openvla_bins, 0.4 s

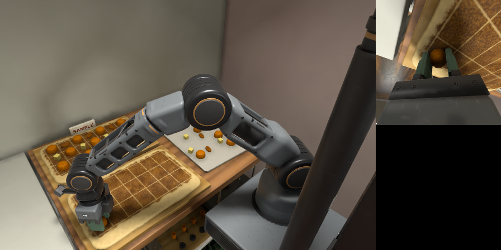R -251 271 716, -1 83 56, 7 -56 83, 32. Base. Camera 670, 1 -83 -56

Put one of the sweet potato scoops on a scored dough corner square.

128 130 129 128 128 128 135 128 128 128
